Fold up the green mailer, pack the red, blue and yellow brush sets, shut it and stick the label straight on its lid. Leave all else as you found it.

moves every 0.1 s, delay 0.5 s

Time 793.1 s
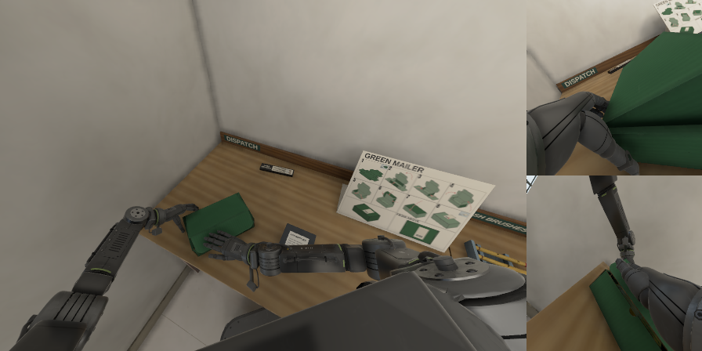C549 R472663301462591517416458535025t547587562i522620581m504629586r484622582l467603571e581616282 L429670338538592496450517415081t512510603i518411604m503411605r489410602l476412586e412609254 E484549

R497507511498500496500r495504493e491494517 Li503506502
R499509507497501494500r494502495e490493518 Li503507502
R502512503496501491500r493501497e490492519 Li504509503
R504514500494501488500r493498500e489492520 Li505511503
R504514498493501487500e488492521 Li505512503
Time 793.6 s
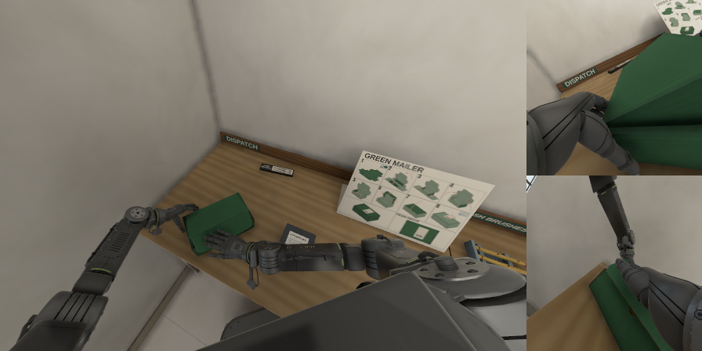C549 R472664303462591517416458535025t547587562i522620581m504629586r487620584l467603571e581616282 L429670338538592496450517415081t512510603i517410604m503411605r489410602l476412586e412609254 E484549

R504511497493501486500r491498499 Li505513504
R505508496494501488500r489499498 Li506513504
R505504495495501491500r488500498
R506501494r487500499 Li506513503
R507499492r487500500 Li506512503
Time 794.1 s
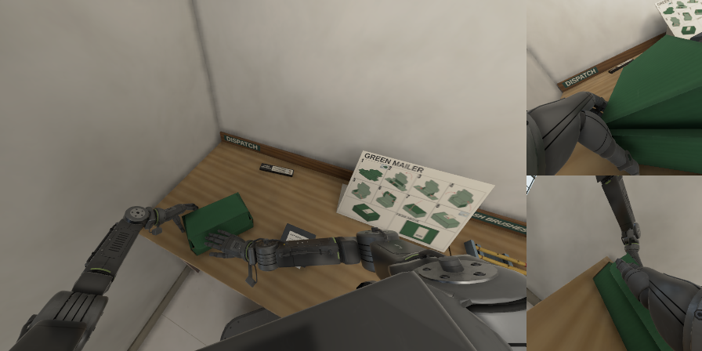C549 R472668304469594514413466536025t547587562i522620581m504629585r491625577l467603571e579614287 L429670339538592496450517415081t512510603i515411604m503411605r489410602l476412586e412609254 E484549

R506498492r488500500 Li506511502
Rr487500500
R503499498r489500500
hold
R501500501r492501500
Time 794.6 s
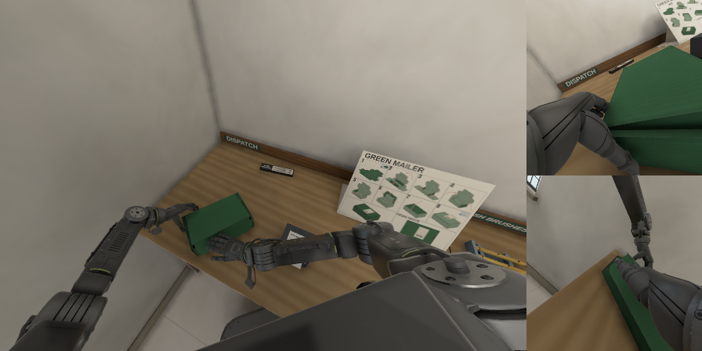C549 R474670301479597509410477537025t547587562i522620581m504629586r488621579l467603571e577612291 L429670339538592496450517415081t512510603i517415605m503411605r489410602l476412586e412609253 E484549

Rr493501499 Li502507501
Rr493501500
Rr494500500 Li501507501
R500497502r494501498 Li501508502
R499492503r495500499 Li501508502
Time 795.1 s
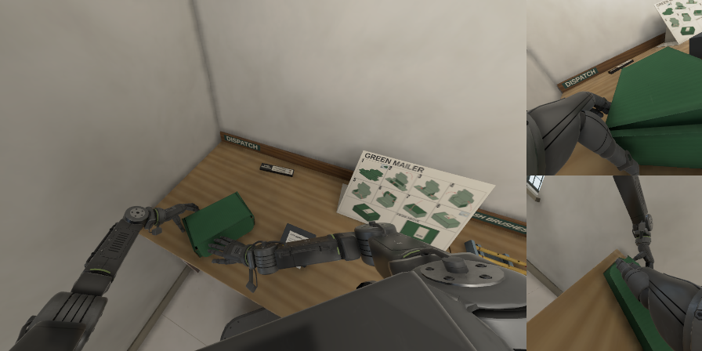C549 R476670299480598509410478537025t547587562i522620581m504629586r482620582l467603571e578612290 L429670338538592497450518415081t512510603i520418606m503411605r489410602l476412586e412609253 E484549

R498486505r495501498
R496480507r495503496 Li501507501
R495477508r496503496
R494474510
R494474510r497503496 Li502506501
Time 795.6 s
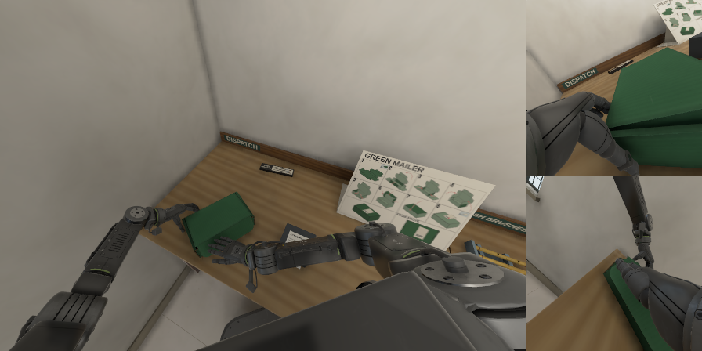C549 R476669298480598509410478537025t547587562i522620581m504629586r481619584l467603571e578612290 L429670338538592497450518415081t512510603i519417606m503411605r489410602l476412586e412609253 E484549

R493475511r497503495
R493477511r498503495
R493480511 Li502507501
R494485509r503502497
R496490506m498500500r505501499 Li501507502
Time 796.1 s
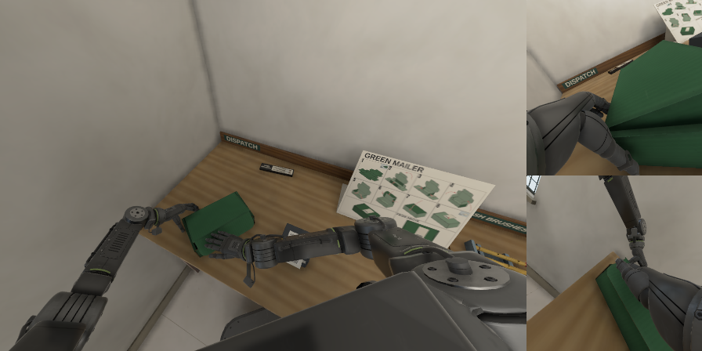C549 R474661301480597509410478538025t547587562i522620581m504629586r481621582l467603571e578610293 L429670338538592497450518415081t512510603i517418606m503411605r489410602l476412586e411609253 E484549

R498495503 Li501507502
Rr503501499 Li500505501
Rr501501499 Li500502500
Li500499499
Rr500501499 Li500497499
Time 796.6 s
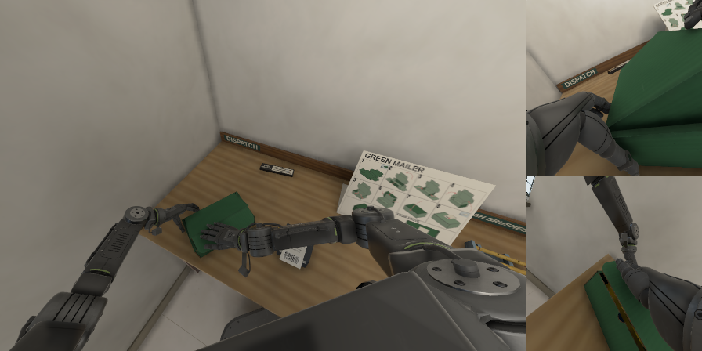C549 R472653305480598508410478538025t547587562i522620581m505629585r481623581l467603571e577607298 L430670338538592496449518415081t512510603i518420606m503411605r489410602l476412586e412609253 E484549

R503497500500499500500 L500499498500499500500i499496499
R507491502500496500500e506487510 L500499496500497500500i499494499
R511485502500493500500e511481514 L500499493500494500500i499491498
R514482499500493500500e514479513 L500499491501492500500i500491498
R516482493500494500500m501500500 L500499491501493500500
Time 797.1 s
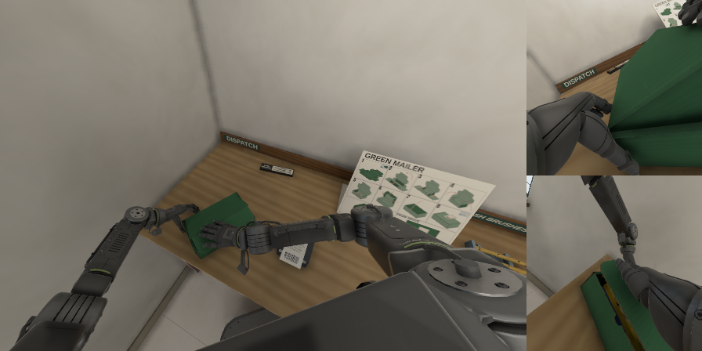C549 R471653306480598508410479538025t547587562i522620581m503629585r485623581l467603571e576606299 L430670338538592496449517416081t512510603i519423607m503411605r489410602l476412586e412609253 E484549

R517483486 L500499493
R515485483 L501499496500498500500
R511490487 L501499498
hold
hold
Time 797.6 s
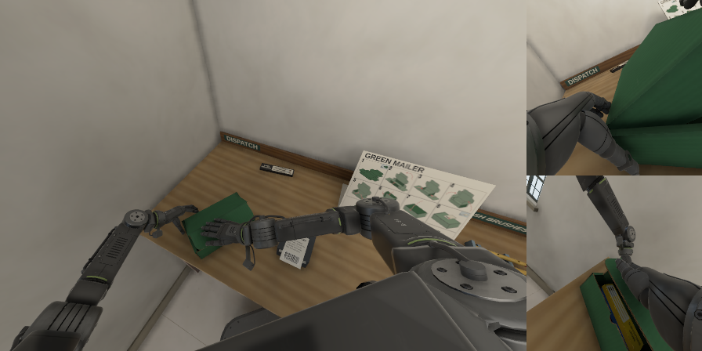C549 R475648306480598507408479532025t547587562i522620581m503629585r485623581l467603571e580600302 L429670336538592499455518412081t512510603i518411604m503411605r489410602l476412586e410610247 E484549

hold
hold
hold
hold
R500500498
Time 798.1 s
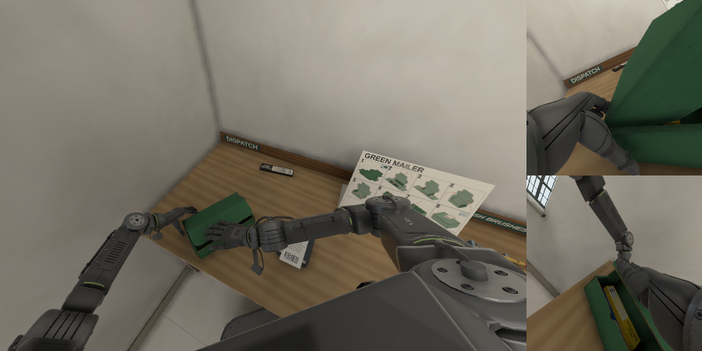C549 R479644302480598507407479530025t547587562i522620581m504629585r485623581l467603571e584599302 L429670335538592500457517411081t512510603i518411604m503411605r489410602l476412586e410611246 E484549

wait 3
R502507496
R505515493
R506522490
R507526490
R507527490
R507527491
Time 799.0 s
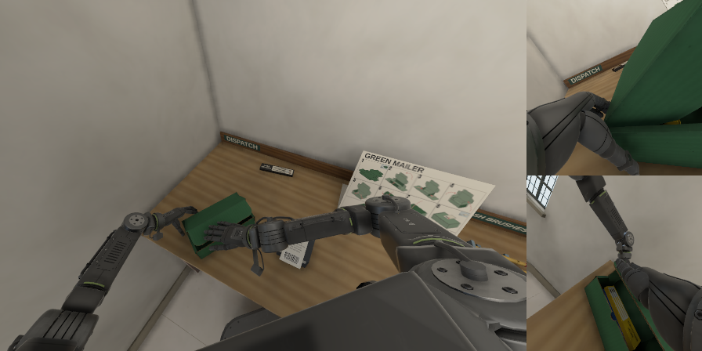C549 R479644301480598506407479530025t547587562i522620581m504629585r485623581l467603571e584599301 L429670335538592500457517412081t512510603i518411604m503411605r489410602l476412586e410611246 E484549

R505527492m499499501
R504527494
R502527496
R501526499
R499524502
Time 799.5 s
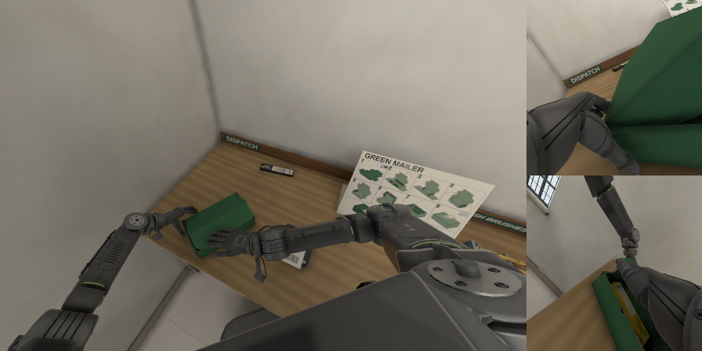C549 R480652298480598506407479530025t547587562i522620581m504629585r485623581l467603571e585603297 L429670335538592500457517412081t512510603i518411604m503411605r489410602l476412586e410611246 E484549

R497520505r500499501
R494512508e490501506
R493505510
R494500509
Rr497500500
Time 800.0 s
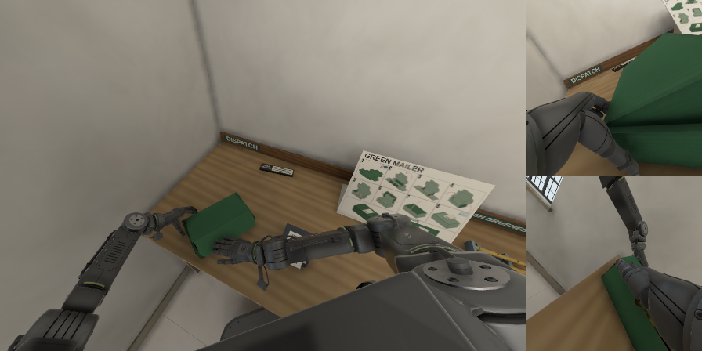C549 R482663297480598506407479530025t547587562i522620581m504629586r485623580l467603571e585607292 L429670335538592500457517412081t512510603i518411604m503411605r489410602l476412586e410611246 E484549

Li501502501
hold
Rr495500499 Li502503501
hold
Rr494500498 Li503503501
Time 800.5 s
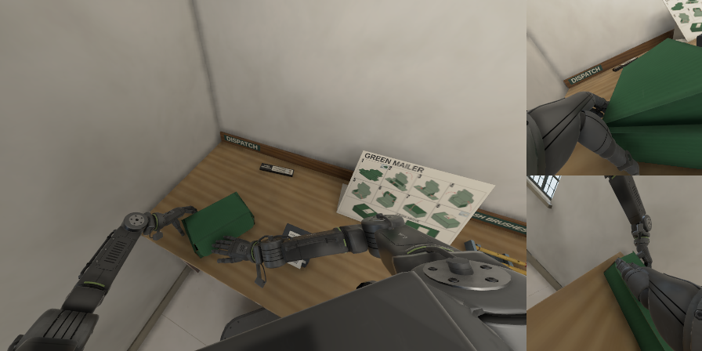C549 R480668299480598507407479530025t547587562i522620581m503628586r488622582l467603571e582608293 L429670335538592500457517411081t512510603i517410604m503411605r489410602l476412586e410611246 E484549

R499502502
R498504504r493501499
R496502506r493502497 Li503503501
R496499507r493502498
Rr493501499
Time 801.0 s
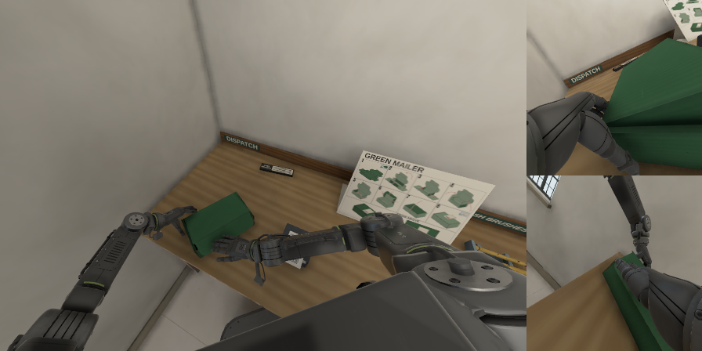C549 R479668300479598507407478530025t547587562i522620581m503628586r488621582l467603571e582608294 L429670335538592500457517411081t512510603i516410604m503411605r489410602l476412586e410611246 E484549

R498498504r493501498
R499499502r493500500 Li504504501
hold
Rr494499500 Li504505502
Rr494501498 Li504507502
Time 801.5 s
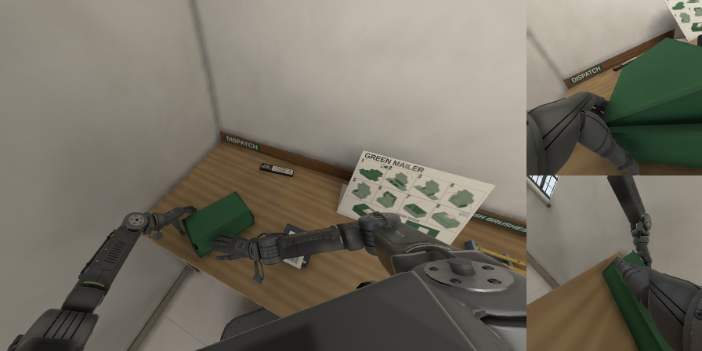C549 R478668301479598507407478530025t547587562i522620581m503628586r486621581l467603571e581608294 L429670335538592500457517411081t512510603i517410604m503411605r489410602l476412586e410611246 E484549

Li504508503
R500496501 Li504509503
R499493501 Li504510503
R499490502 Li504511503
R499489503
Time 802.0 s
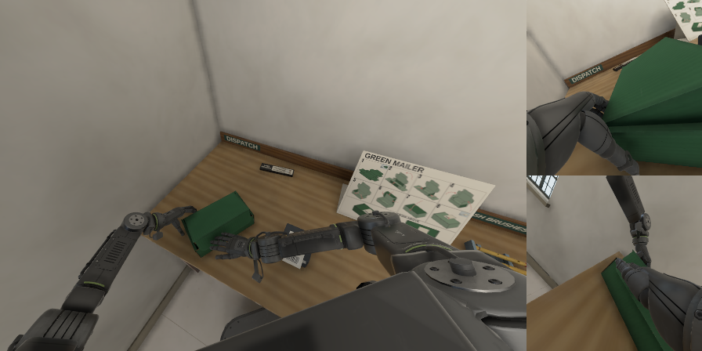C549 R478668302479598507407478530025t547587562i522620581m503628586r485620584l467603571e580607295 L429670335538592500458517411081t512510603i517410604m503411605r489410602l476412586e410611246 E484549

R498488504r495502498 Li503510502
R497488505
R496488505r496502498
R496488506r496500499
R495490506r496499501 Li503509502
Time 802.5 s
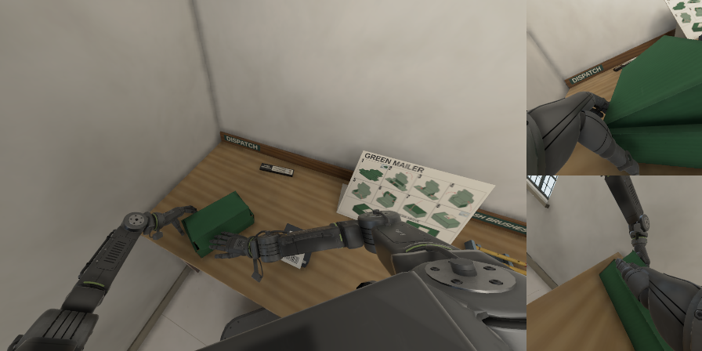C549 R478666302479598507407478530025t547587562i522620581m503628586r484621583l467603571e580607295 L429670336538592500458518411081t512510603i518414605m503411605r489410602l476412586e409611246 E484549

R495492507r497498502
R496496506r497498502
Rr496501498
Rr496500499
Rr496501498
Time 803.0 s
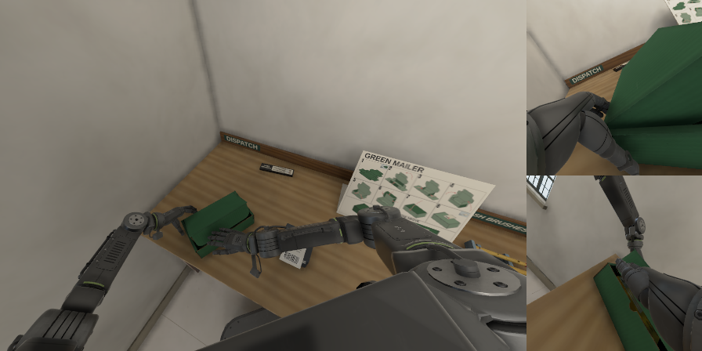C549 R477661304479598507407478530025t547587562i522620581m503628586r484622581l467603571e580605298 L429670336538592500458518411081t512510603i518416605m503411605r489410602l476412586e409611246 E484549

Rr496500498
Rr496500499
hold
Rr497497503 Li502509502
R500503499r497497503
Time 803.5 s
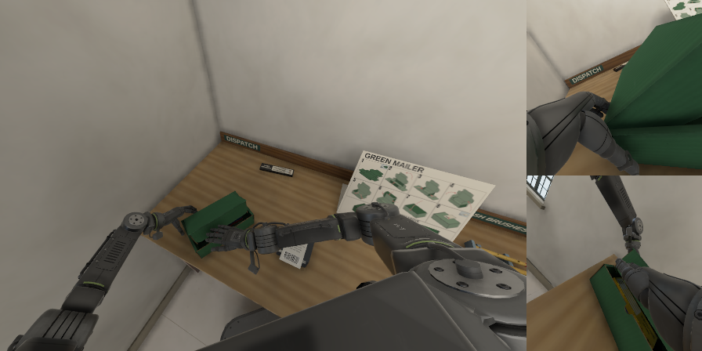C549 R475660306479597507407478530025t547587562i522620581m503628586r485623581l467603571e579604299 L429670336538592500458518411081t512510603i518416605m503411605r489410602l476412586e409611246 E484549

R501508498
R502511497
R502513497
R502514497r496499501
R502515497r496500500
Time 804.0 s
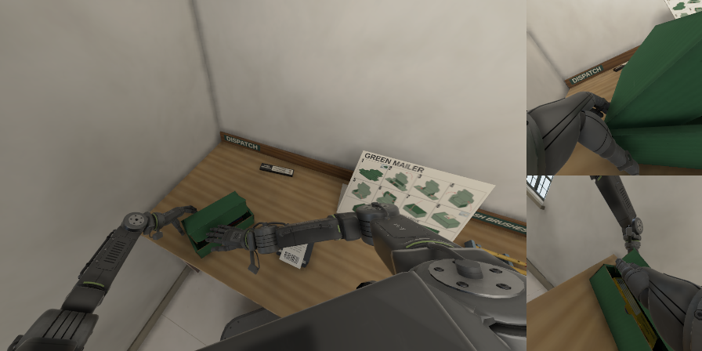C549 R475660306479597507407478530025t547587562i522620581m503628586r485622580l467603571e579604299 L429670336538592500458518411081t512510603i518416606m503411605r489410602l476412586e409611246 E484549

R502515497
R502515497r496501500
R502514497
R502512497
R503509496r496502498
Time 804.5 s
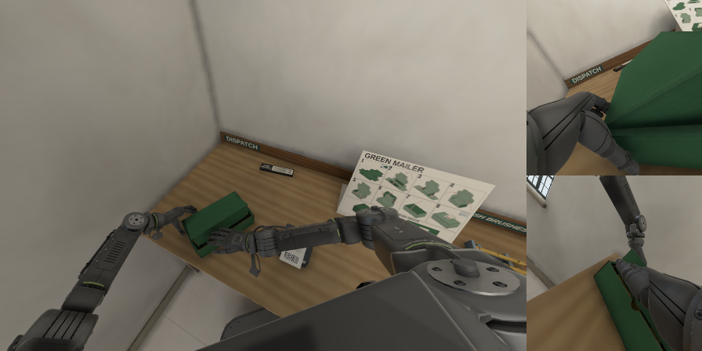C549 R476665305479598507407478530025t547587562i522620581m503628586r486620583l467603571e579606297 L429670336538592500458518411081t512510603i518416606m503411605r489410602l476412586e409611246 E484549

R505504494
R507500491
R508497489r496502498
R506497491
Li501505501
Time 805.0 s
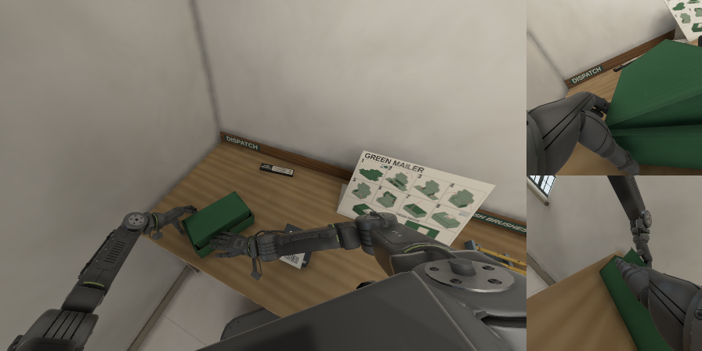C549 R477670303479598507407478530025t547587562i522620581m503628586r485621583l467603571e579608294 L429670336538592500458518411081t512510603i518417606m503411605r489410602l476412586e409611246 E484549

Rr499501498 Li500502500
Rr501501498 Li499500500
Rr503502498 Li499499500
Rr503501498 Li499498499
R502498499500499500500 Li499492498
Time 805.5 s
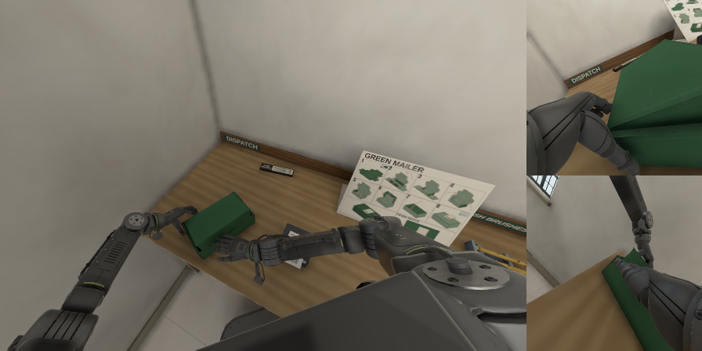C549 R479670301480598507407479530025t547587562i522620581m503628586r482622582l467603571e581609293 L429670335538592500457518411081t512510603i519422607m503411605r489410602l476412586e409611246 E484549

R507490499500496500500r501500499 Li499490498
R513479501500493500500r501500500
R516464510501493502500e518467524 Li500496499
R516456521501495503500
R510463533
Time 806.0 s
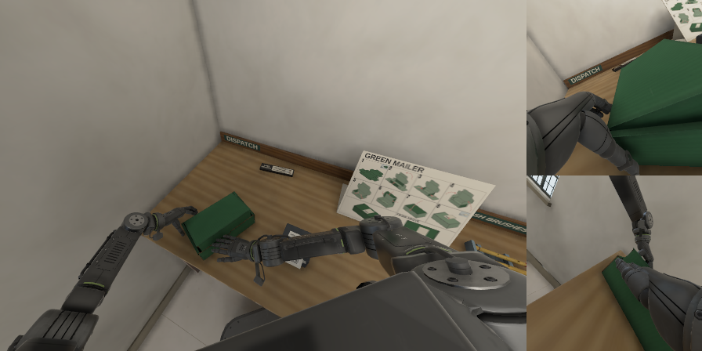C549 R480670300480598506407479530025t547587562i522620581m503628586r485622581l467603571e581609293 L430670335538592500457517412081t512510603i518420606m503411605r489410602l476412586e410611246 E484549

R503478540500499502500
R498496539
R497509533
R499521522
R502528512
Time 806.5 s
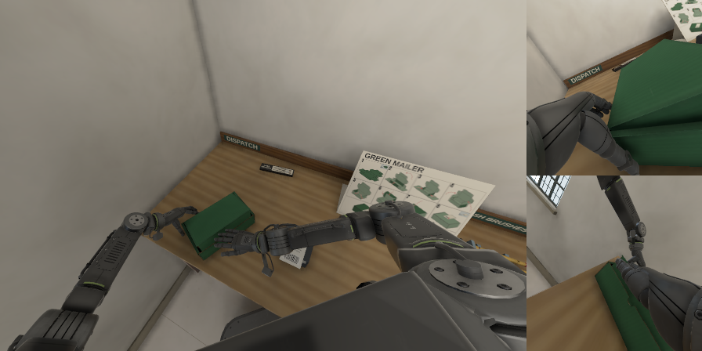C549 R484659304478597506406477523025t547587562i522620581m503628586r485622581l467603571e586601298 L429670335538592500457517412081t512510603i518411604m503411605r489410602l476412586e410611246 E484549

R503530504
R503529501
R503526499
R502522499
R502515499i499499502m500500501
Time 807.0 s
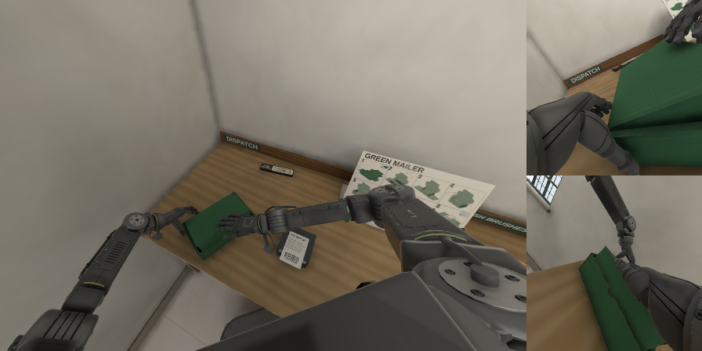C549 R484661317476597505406476523025t547587562i522620581m503628586r485622581l467603571e585594305 L430670335538592500457517412081t512510603i518411604m503411605r489410602l476412586e410611246 E484549

R501508499
Ri500500501
Rm500498503
Ri500499501m500496504
Ri500498502
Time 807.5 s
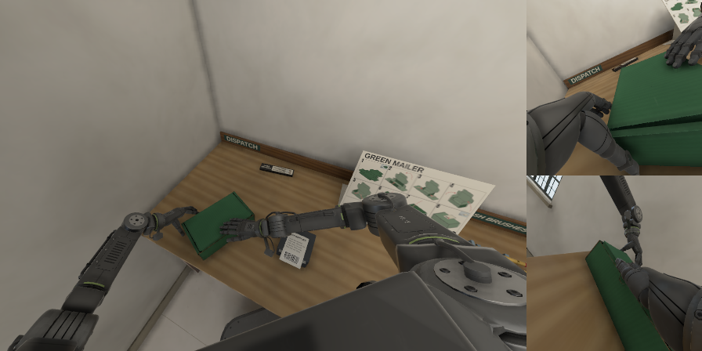C549 R485671318476597505406475523026t547587562i523621581m504630584r485622581l467603571e583598303 L429670335538592500457517412081t512510603i518411604m503411605r489410602l476412586e410611246 E484549

R500498499m500497503 L498498498500499500500
R501488499i500500499m499498501 L487494495500496500500
R504477501 L474489490500492500500
R513470509 L461482479
R525469518m500501500 L453475469500495500500
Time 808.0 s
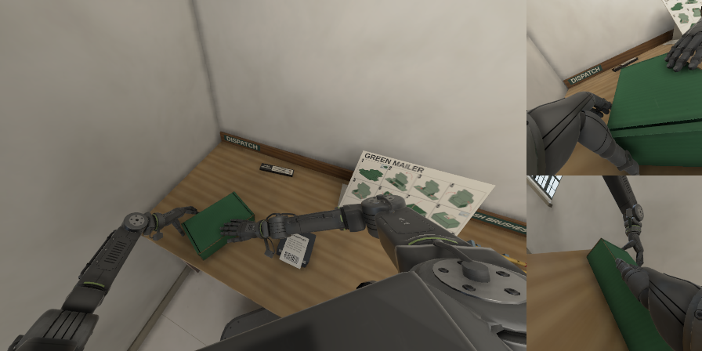C549 R485672318476597506406475523026t547587562i523620582m504630585r486622581l467603571e582600302 L429670335538592500457517412081t512510603i518411604m503411605r489410602l476412586e410611246 E484549

R536472527m501502499 L450470461e467481462
R543474532m501501500 L451469460
R547475535 L465477470
R546476535 L481487482
R534482526
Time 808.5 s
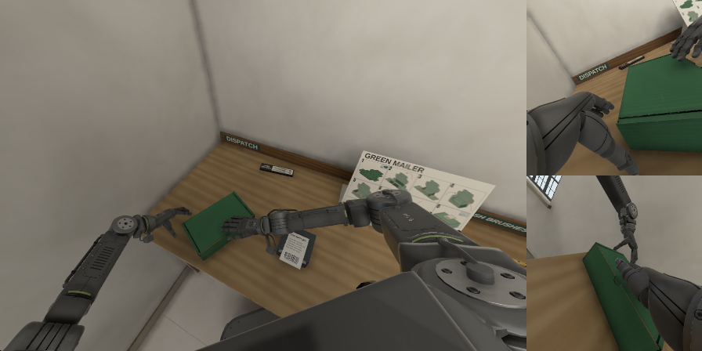C549 R487666319476597506406476523024t547587562i523620581m503627586r486622581l467603571e585596303 L421667331538592502463517409081t512510603i518411604m503411605r489410602l476412586e406610242 E484549

R520490515
R509496506 L500499499
L500499499
hold
hold
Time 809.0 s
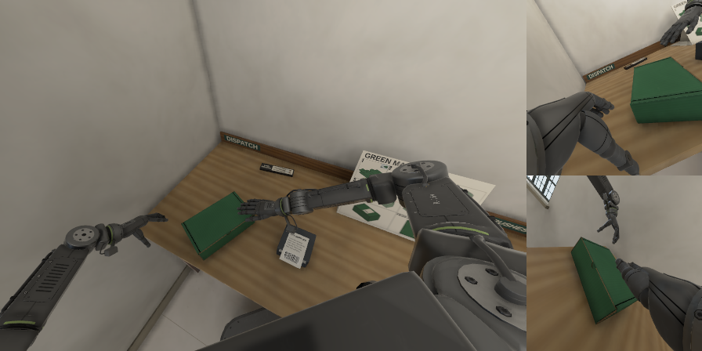C549 R504655332476597506406476522025t547587562i523620581m504629586r486622581l467603571e594577309 L406658320538592503464517408081t512510603i518411604m503411605r489410602l476412586e396603229 E484549

B499501500
B494506500
B484515500
B473525500
L497498494501500500500 B464533500
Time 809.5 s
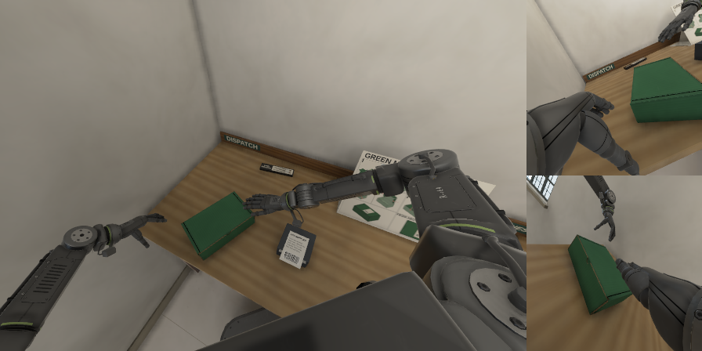C549 R507654334476597505406476523025t547587562i523620581m504629586r486622581l467603571e595571311 L406658320538592502464517408081t512510603i518411604m503411605r489410602l476412586e395603229 E484549

B459537500
B459537500
B464533500
B472526500
B482517500
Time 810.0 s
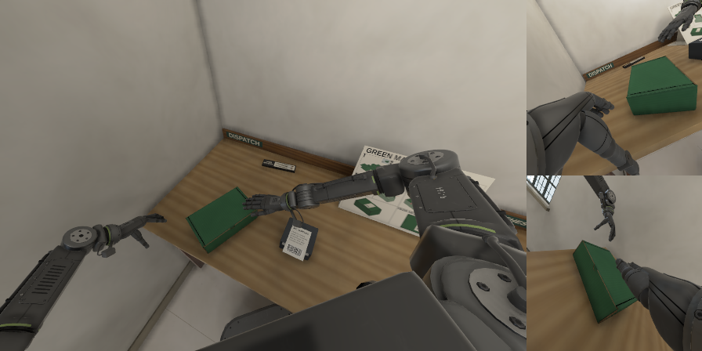C549 R506654333476597505406476523025t547587562i523620581m504629586r486622581l467603571e596571310 L405657318538593502464517408081t512510603i518411604m503411605r489410602l476412586e395602228 E484549

hold
hold
hold
hold
hold
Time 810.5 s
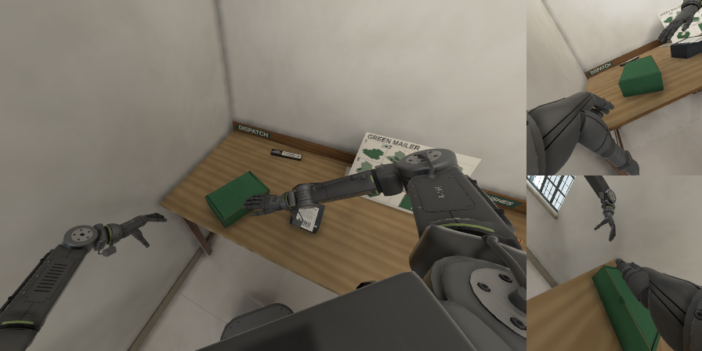C549 R507654335477597506406476523025t547587562i523620581m504629586r486622581l467603571e597571314 L406658321538592503464518408081t512510603i518411604m503411605r489410602l476412586e397603232 E484549

hold
hold
hold
hold
hold
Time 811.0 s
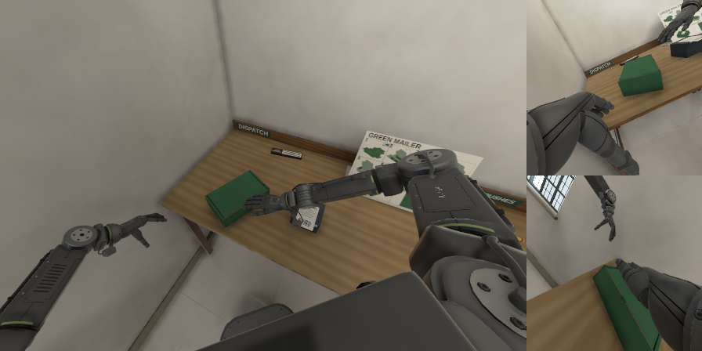C549 R507654334476597505406476523025t547587562i523620581m504629586r486622581l467603571e594571310 L405658320538593502464517408081t512510603i518411604m503411605r489410602l476412586e395603228 E484549

hold
L501499498
hold
hold
Rt503498501i500499502
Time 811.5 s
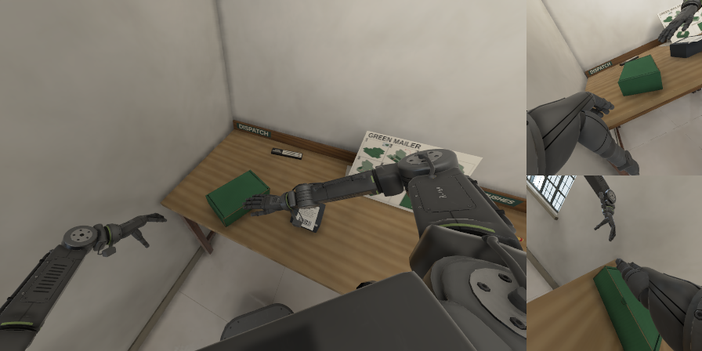C549 R507654334477597505406476523025t547587562i523620581m504629586r486622581l467603571e595571310 L405658320538593502464517408081t512510603i518411604m503411605r489410602l476412586e395603229 E484549

Rt516482512i499492510m500494506r500491509l500498502
Rt517457527i498480517m501483513r502457520l502480514
Rt498434538i498473520m501468517r505422503l510445511 L500499499
Rt460422533i498480513m501468513r506424469l515434485
Rt454441518i499487506m501478506r504453455l512450468
Rt462464504m500490502l508481468
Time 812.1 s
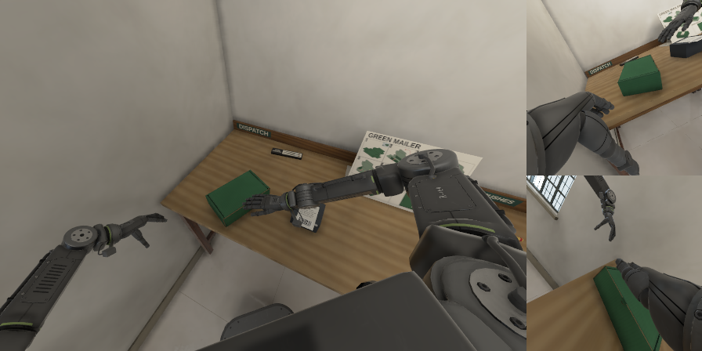C549 R507654334477597505406476523025t547587562i523620581m504629586r486622581l467603571e595571311 L406658320538593503464517408081t512510603i518411604m503411605r489410602l476412586e395603229 E484549

Rt482483497l504498485
Rt491493498r500500497l501500494
hold
Lt506497501i500497499m500499500
Lt531478501i501492497m500493499r500497499
